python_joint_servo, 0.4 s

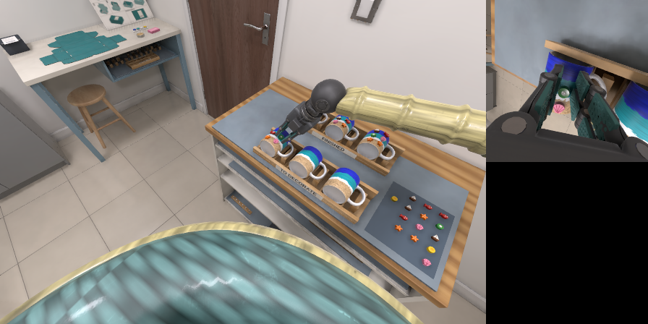R joints 95 23 82 111 86 58 -78, 646 178 914, 10 42 -90, -21 -88 -43, 22. Torso joints 597. Base. Camera 114 38 1437, 52 31 -80, 52 -86 0
arm.servo_j([1.652, 0.404, 1.438, 1.931, 1.508, 1.012, -1.358])
arm.gripper.move(0.022)
torso.move(0.597)
base.move(0.000, 0.000, 0.000)

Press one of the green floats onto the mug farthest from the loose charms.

arm.servo_j([1.662, 0.410, 1.443, 1.937, 1.518, 1.017, -1.359])
arm.gripper.move(0.031)
